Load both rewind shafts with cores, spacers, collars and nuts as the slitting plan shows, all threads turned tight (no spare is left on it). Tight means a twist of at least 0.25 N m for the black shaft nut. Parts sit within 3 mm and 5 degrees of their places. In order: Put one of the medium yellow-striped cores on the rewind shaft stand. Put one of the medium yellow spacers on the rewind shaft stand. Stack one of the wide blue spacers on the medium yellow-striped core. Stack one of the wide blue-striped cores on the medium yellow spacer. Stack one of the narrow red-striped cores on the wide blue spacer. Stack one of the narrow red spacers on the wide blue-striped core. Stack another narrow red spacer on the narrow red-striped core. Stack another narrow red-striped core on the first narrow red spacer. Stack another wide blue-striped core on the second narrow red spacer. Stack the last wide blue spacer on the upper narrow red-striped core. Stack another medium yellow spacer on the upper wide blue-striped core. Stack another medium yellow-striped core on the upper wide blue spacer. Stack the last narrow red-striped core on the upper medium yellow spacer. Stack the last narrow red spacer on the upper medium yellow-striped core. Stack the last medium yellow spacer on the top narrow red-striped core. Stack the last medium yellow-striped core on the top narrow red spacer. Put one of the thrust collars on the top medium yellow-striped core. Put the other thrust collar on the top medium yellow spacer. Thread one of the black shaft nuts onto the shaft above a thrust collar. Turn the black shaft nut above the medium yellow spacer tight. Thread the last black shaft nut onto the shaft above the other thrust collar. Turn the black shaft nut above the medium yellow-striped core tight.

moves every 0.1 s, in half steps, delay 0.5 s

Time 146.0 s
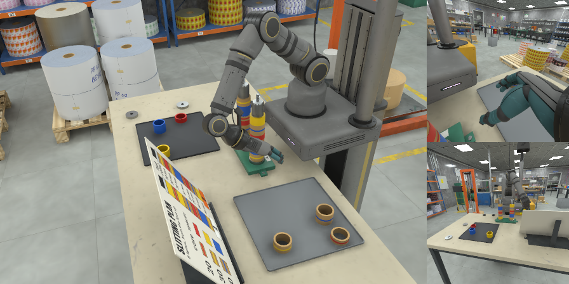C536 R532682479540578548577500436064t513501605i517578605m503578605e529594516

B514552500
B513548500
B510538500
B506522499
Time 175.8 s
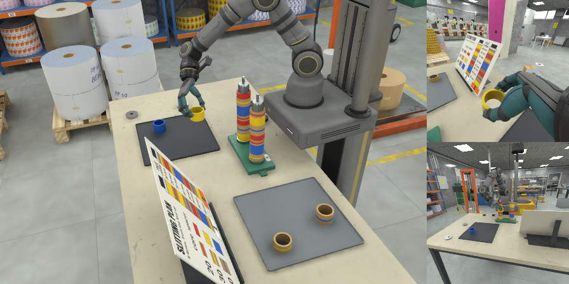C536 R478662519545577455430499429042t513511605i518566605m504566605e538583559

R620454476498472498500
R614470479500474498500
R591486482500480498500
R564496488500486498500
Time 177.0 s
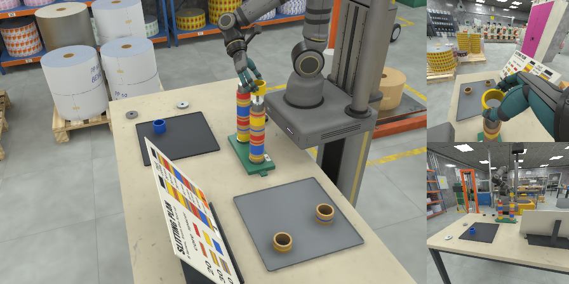C536 R525637509558577475460500408042t513511605i518566605m504566605e578573552

hold
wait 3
R498518500
R500538500
R500552500
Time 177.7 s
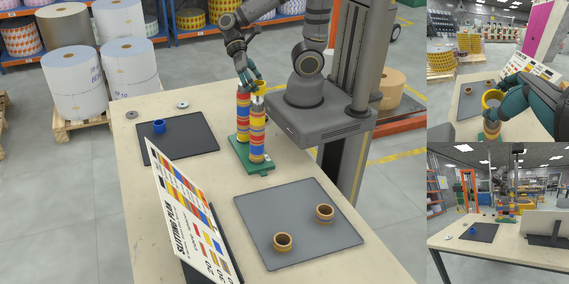C536 R526637509559577475460500408042t513511605i518566605m504566605e578573552

R498556502
R498554502
R498550502
R498538500
R498528500t501517497i500490498m500494499
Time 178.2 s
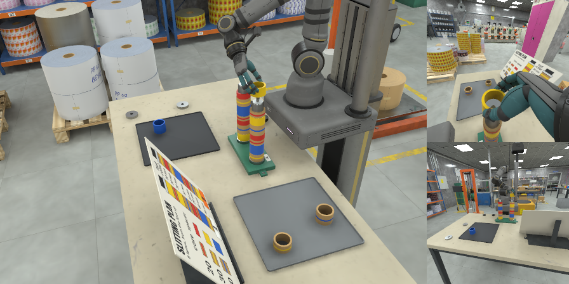C536 R526639509559577475460500408042t513511605i518566605m504566605e577573552

Rt500506500i500497500m500498500
Rt500499500i500501500m500501500
Rt500499500i500501500m500501500
Rt500498500i500502500m500502500
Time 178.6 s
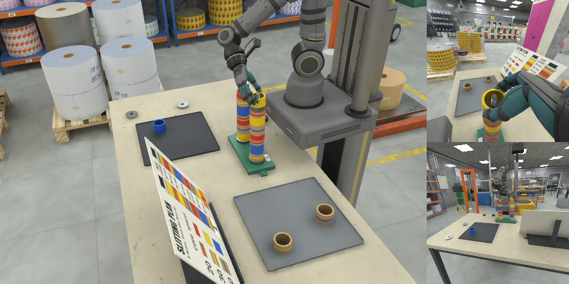C536 R526649509559577475460500408042t513511605i518566605m504566605e571573553

Rt500498500i500502500m500503500
Rt500495500i500506500m500506500
Rt499492500i500509500m500509500
hold
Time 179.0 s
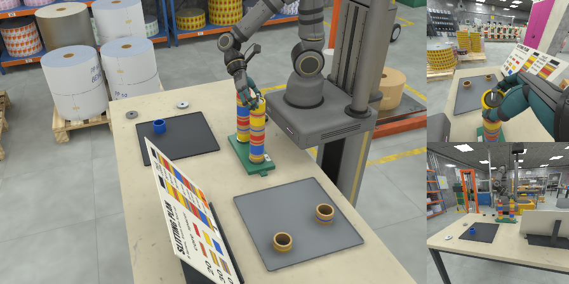C536 R525652509559577475461500408044t513510605i518567605m503567605e569573553

Rt499496500
hold
hold
R471498508
R442496510500498500500
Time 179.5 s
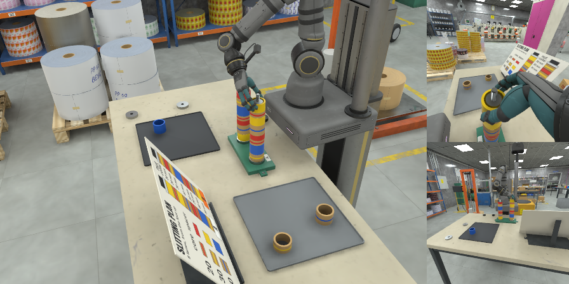C536 R525652509559577475460500408055t513505605i518573605m503573605e569573553

R414512491500494500500
R409534458502492502500
R424554421501490504500
R447562396501490504500
R478564380499492504500
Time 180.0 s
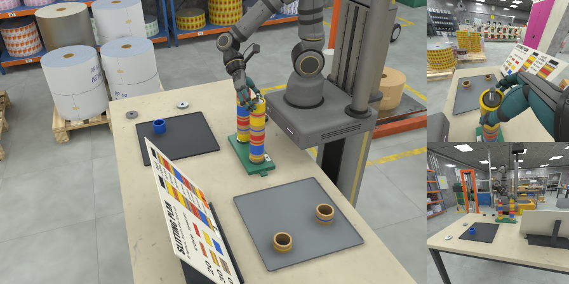C536 R523652510559577475461500408064t512501605i518577605m503577605e568573553

R501562375499496504500
R517560373501498506500
R527556372
R533554373
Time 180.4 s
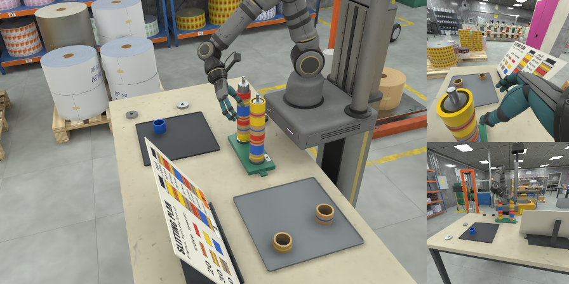C536 R509658502559578479466500406064t512501605i518577605m503577605e552576553

R537554374499500504500
R537554374
R537552374499500504500
R537550374499500504500
